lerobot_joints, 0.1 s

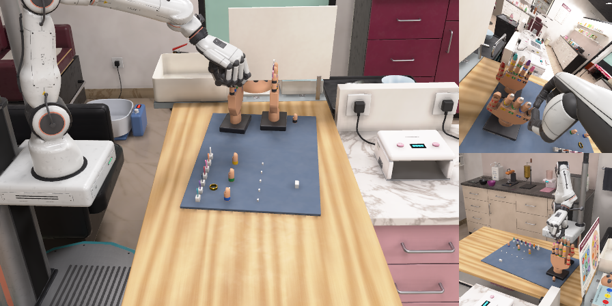R joints -32 1 111 -53 49 60, 590 237 170, 9 7 -99, 96 -27 6, 0, tips 25 55 153, 26 76 155, 9 64 89, -14 61 80, -31 59 72. Torso joints 411. Base. Camera 714 -1308 823, -8 86 -50, 100 8 -2
{"j1.pos": -31.9, "j2.pos": 0.9, "j3.pos": 110.9, "j4.pos": -52.5, "j5.pos": 49.2, "j6.pos": 59.9, "grip.pos": 0, "thumb_x.pos": 24.9, "thumb_y.pos": 54.9, "thumb_z.pos": 153.0, "index_x.pos": 26.5, "index_y.pos": 76.2, "index_z.pos": 155.1, "middle_x.pos": 9.4, "middle_y.pos": 64.4, "middle_z.pos": 88.9, "ring_x.pos": -14.3, "ring_y.pos": 61.4, "ring_z.pos": 79.6, "little_x.pos": -31.5, "little_y.pos": 59.4, "little_z.pos": 72.0, "t1.pos": 411.0, "forward.pos": 0.0, "left.pos": 0.0, "turn_left.pos": 0.0}

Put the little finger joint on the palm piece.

{"j1.pos": -32.9, "j2.pos": 2.0, "j3.pos": 109.3, "j4.pos": -54.1, "j5.pos": 52.0, "j6.pos": 58.9, "grip.pos": 0, "thumb_x.pos": 25.9, "thumb_y.pos": 65.0, "thumb_z.pos": 148.8, "index_x.pos": 28.3, "index_y.pos": 67.9, "index_z.pos": 150.9, "middle_x.pos": 9.3, "middle_y.pos": 64.1, "middle_z.pos": 89.3, "ring_x.pos": -14.6, "ring_y.pos": 61.0, "ring_z.pos": 79.8, "little_x.pos": -30.9, "little_y.pos": 59.4, "little_z.pos": 72.0, "t1.pos": 410.8, "forward.pos": 0.1, "left.pos": 0.1, "turn_left.pos": 0.0}
